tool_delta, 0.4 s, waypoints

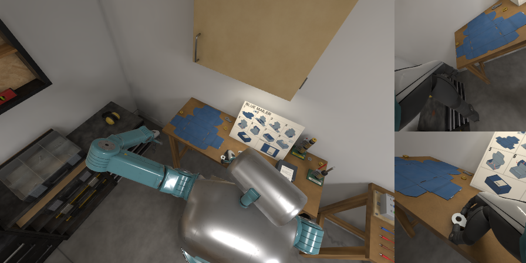R 235 1150 566, -42 89 18, 39 0 92, 17, tips 18 24 107, 17 67 108, 7 44 66. L -216 958 557, -2 98 -17, -11 -17 -98, 96, tips 15 12 123, 21 -106 124, 4 -106 125. Base. Camera 1149, 3 82 57, 100 -4 0

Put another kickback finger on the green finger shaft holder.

R482506438493499515485t499508497i502491497m500501497 L500500500 B500500500
